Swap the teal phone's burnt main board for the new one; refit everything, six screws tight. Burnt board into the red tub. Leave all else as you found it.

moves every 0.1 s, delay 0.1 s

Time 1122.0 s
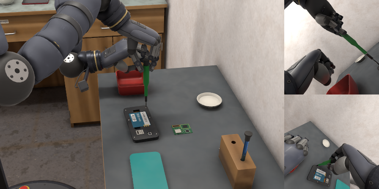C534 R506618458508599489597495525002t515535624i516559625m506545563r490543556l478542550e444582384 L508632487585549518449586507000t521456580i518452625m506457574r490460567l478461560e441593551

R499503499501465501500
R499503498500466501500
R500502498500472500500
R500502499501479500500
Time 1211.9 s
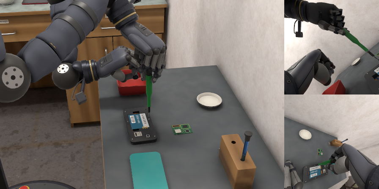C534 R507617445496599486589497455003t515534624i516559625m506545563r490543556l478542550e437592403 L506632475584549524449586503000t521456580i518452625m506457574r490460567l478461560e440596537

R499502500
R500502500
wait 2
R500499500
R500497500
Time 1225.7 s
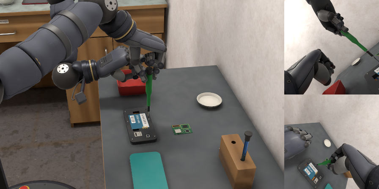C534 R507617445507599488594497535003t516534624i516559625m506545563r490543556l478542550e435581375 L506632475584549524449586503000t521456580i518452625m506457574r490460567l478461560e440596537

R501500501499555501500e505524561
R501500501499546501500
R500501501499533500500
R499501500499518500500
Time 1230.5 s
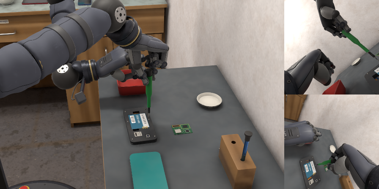C534 R507618445513599492566497575003t516534624i516559625m506545563r490543556l478542550e437573367 L506632476584549524449586503000t521456580i518452625m506457574r490460567l478461560e440596537

R500503499500470500500
R500503498500467500500
R500503498500466501500
R500503499500465501500
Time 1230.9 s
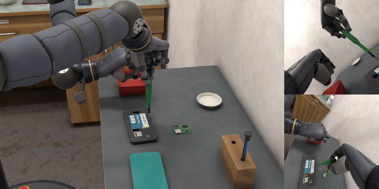C534 R507618445515599499522497598003t516534624i516559625m506545563r490543556l478542550e445563363 L506632475584549524449586503000t521456580i518452625m506457574r490460567l478461560e440596537

R500503500500465500500
R500503499500466500500
R500503500500467501500
R500503500500472501500
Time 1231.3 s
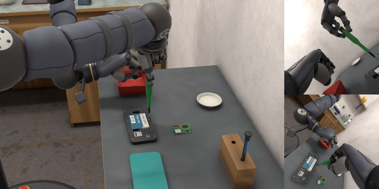C534 R507618445514599506479497598003t516534624i516559625m506545563r490543556l478542550e450562366 L506632475584549524449586503000t521456580i518452625m506457574r490460567l478461560e440596537

R500503500500480501500
R500503499499489500500
hold
hold
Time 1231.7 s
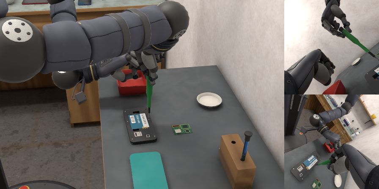C534 R508618445512599509455498590003t516534624i516559625m506545563r490543556l478542550e456561371 L506632476584549524449586503000t521456580i518452625m506457574r490460567l478461560e440596537

R499503499500493501500
R500503499500485501500
R501503499500476500500
R501503500500469500500
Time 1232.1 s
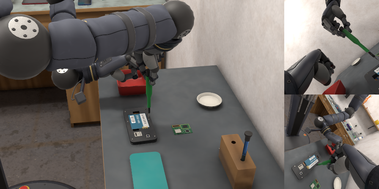C534 R507618445511599511443497582002t516534624i516559625m506545563r490543556l478542550e458561373 L506632475584549524449586503000t521456580i518452625m506457574r490460567l478461560e440596537

R501503500499466500500
R500503500499466500500
R500503500499466500500
R501503500499465501500e520490529
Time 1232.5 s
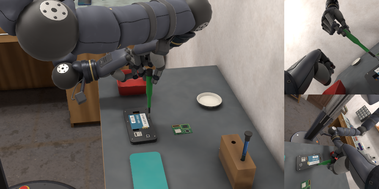C534 R507618445504599515409498540002t516534624i516559625m506545563r490543556l478542550e469558386 L506632476584549524449586503000t521456580i518452625m506457574r490460567l478461560e440596537

R501503500499465501500
R501503500500467500500
R500503500500473500500
R500503500499480500500
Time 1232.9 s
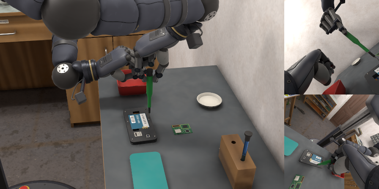C534 R508618445498599515400498499003t516534624i516559625m506545563r490543556l478542550e474555394 L506632476584549524449586502000t521456580i518452625m506457574r490460567l478461560e440596537

R500503500499489500500
hold
hold
R500501499e502496500
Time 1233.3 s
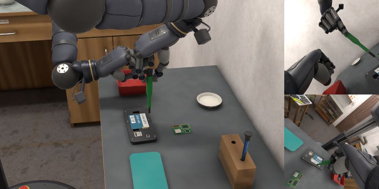C534 R508618445496599514401498486003t516534624i516559625m506545563r490543556l478542550e476554398 L506632476584549524449586503000t521456580i518452625m506457574r490460567l478461560e440596537

R500500500e503493499
R500498500e503493499
R500496500500501500500e502494497
R499497499500511500500e499498491 L500500500
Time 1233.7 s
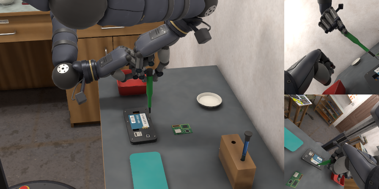C534 R508617445496599514401498486003t516534624i516559625m506545563r490543556l478542550e477551397 L506632475584549524449586503000t521456580i518452625m506457574r490460567l478461560e440596537

R498499499501524501500
R498500498501539500500
R498500499500550500500
R498500499500555500500
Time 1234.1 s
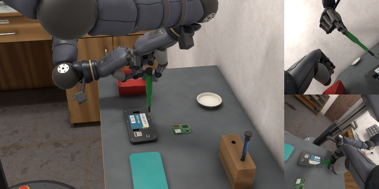C534 R507617445503599514408497538003t516534624i516559625m506545563r490543556l478542550e470555385 L506632476584549524449586503000t521456580i518452625m506457574r490460567l478461560e440596537

R499499500501556500500
R499499501501557500500t501519493
R499499501500556499500
R499500501500553499500
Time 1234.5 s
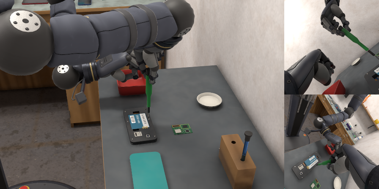C534 R507617445512599508457498590003t515534624i516559625m506545563r490543556l478542550e459558372 L506632475584549524449586503000t521456580i518452625m506457574r490460567l478461560e440596537

R499500502501549499500e470506478
R499500503501546499500e469519490
R499499503501544499500e470526500
R499500502500544500500
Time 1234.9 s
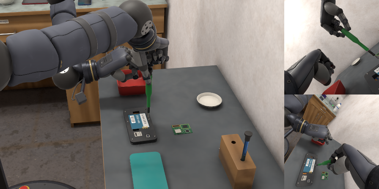C534 R507617445514599498526498596002t515534624i516559625m506545563r490543556l478542550e445562363 L506632475584549524449586503000t521456580i518452625m506457574r490460567l478461560e440596537

R500500502500547500500
R501500502500550499500
R502499502499553499500
R502499502499556499500
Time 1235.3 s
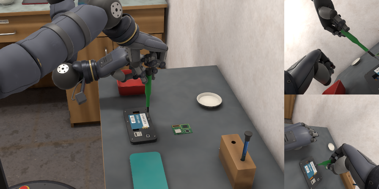C534 R507617445510599490582497557002t515534624i516559625m506545563r490543556l478542550e436575369 L506632475584549524449586503000t521456580i518452625m506457574r490460567l478461560e440595537

R502499502499557499500
R502500501499556500500
R501500501499547500500
R500500501498536500500
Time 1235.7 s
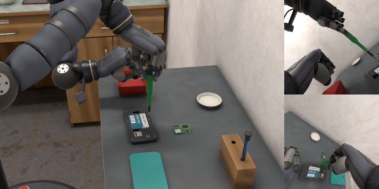C534 R508617445499599486596497473002t515534624i516559625m506545563r490543556l478542550e435591397 L506632476584549524449586502000t521456580i518452625m506457574r490460567l478461560e440595537

R499500500498521501500
R499500500499508501500
R500501499
hold
